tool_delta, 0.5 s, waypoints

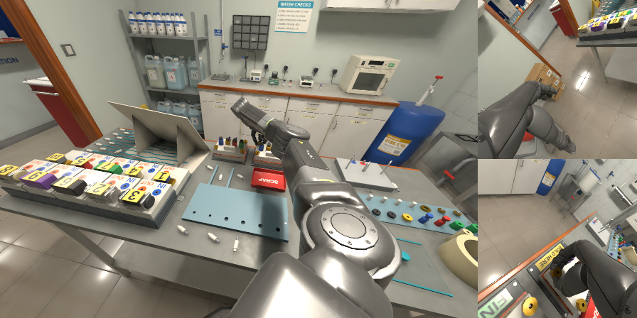R 120 463 710, 0 100 1, 99 0 17, 10, tips 6 35 122, 25 56 124, 7 64 125, -10 40 61, -21 40 55. L -533 150 -311, 0 100 0, 75 -1 -67, 96, tips 15 12 123, 21 -106 124, 4 -106 125, -13 -107 122, -28 -104 102. Base. Head -48 38. Camera 537, 2 63 77, 100 -3 0

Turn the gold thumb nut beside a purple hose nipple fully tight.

R499500500500499528490t517515496i497494498m499488496r500501496l500501496 L500499500500500500500 B500500500
